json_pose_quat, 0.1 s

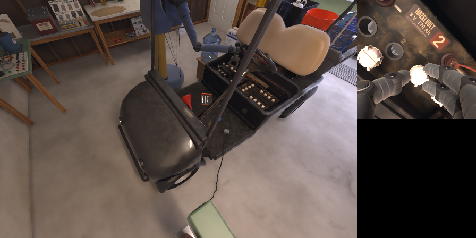R 640 -770 533, 1 -1 -100, 67 -74 1, 20, tips 0 -21 176, 15 22 177, -15 21 177. Base. Camera -934 -1977 1822, 29 51 -81, 87 -50 0
{"arm": {"position": [0.640, -0.770, 0.533], "rotation": [0.004, 0.933, 0.360, 0.001], "gripper": 0.020, "thumb": [0.000, -0.021, 0.176], "index": [0.015, 0.022, 0.177], "middle": [-0.015, 0.021, 0.177]}, "base": [0.000, 0.000, 0.000]}

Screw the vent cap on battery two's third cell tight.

{"arm": {"position": [0.640, -0.770, 0.531], "rotation": [0.003, 0.977, 0.215, 0.000], "gripper": 0.005, "thumb": [0.000, 0.002, 0.165], "index": [0.015, 0.002, 0.170], "middle": [-0.015, 0.001, 0.170]}}
